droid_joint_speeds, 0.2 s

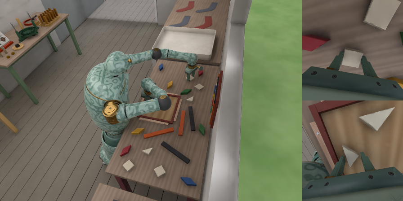R joints 108 -2 -103 116 114 -91 74, 312 59 33, 0 0 -100, 94 -33 0, 47. L joints 99 29 -96 44 123 -98 -3, 673 324 24, 0 0 -100, -75 -67 0, 53. Torso joints 220. Base. Camera 400 -1021 1242, -5 67 -74, 100 -3 -9

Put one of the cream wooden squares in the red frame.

[0.00, -0.02, 0.00, -0.02, 0.03, -0.01, -0.01, 0.53, 0.00, -0.02, 0.01, -0.04, 0.00, 0.00, -0.02, 0.57, 0.000, 0.000, 0.000, 0.00]
